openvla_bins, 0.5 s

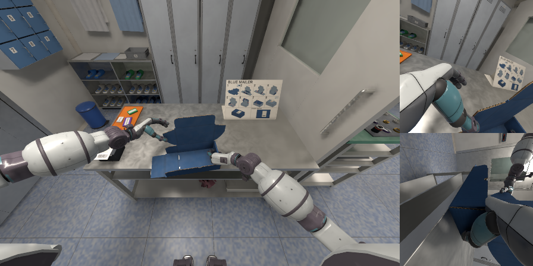R 103 127 835, -6 -19 98, -100 4 -5, 4, tips 21 49 152, 29 72 154, 6 74 154. L -202 -10 775, 82 31 48, 10 74 -66, 101, tips 21 3 153, 30 -118 154, 6 -118 155. Base. Head 0 48. Camera 1533, 0 -67 -74

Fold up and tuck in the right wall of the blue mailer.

128 128 128 128 128 128 0 128 128 128 128 128 128 128 128 128 126 114 140 128 128 128 212 128 127 129 128 128 128 128 128 128 128 128 128 128 128
